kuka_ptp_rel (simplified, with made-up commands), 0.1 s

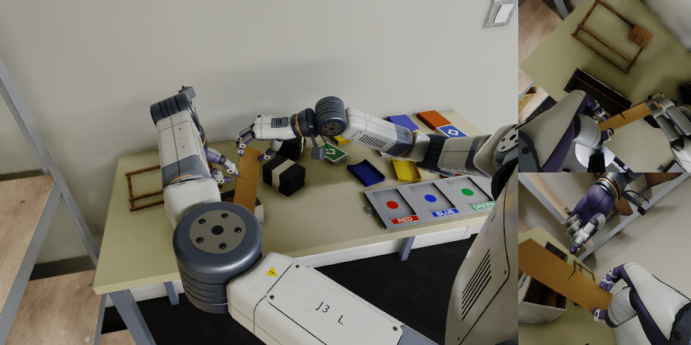R joints 27 48 -20 115 40 -50 5, 618 -252 151, 54 3 -84, 74 46 50, 40, tips 15 17 124, 23 71 125, 7 73 125, -10 42 56, -22 42 51. L joints 93 -5 -90 41 107 -82 75, 608 -135 166, -57 -52 -63, -65 -19 74, 7, tips 15 -31 124, 16 -62 125, 6 -44 75, -10 -41 66, -21 -39 59. Torso joints 684. Base. Camera 241 364 671, 39 -67 -63, -88 -48 -3

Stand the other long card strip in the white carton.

R: PTP_REL {A1 -0.75, A2 1.70, A3 0.12, A4 0.59, A5 2.54, A6 2.17, A7 -2.34}
R: GRIP(25.0)
L: PTP_REL {A1 -0.38, A2 -0.13, A3 0.10, A4 0.50, A5 0.05, A6 0.16, A7 1.14}
L: GRIP(6.6)
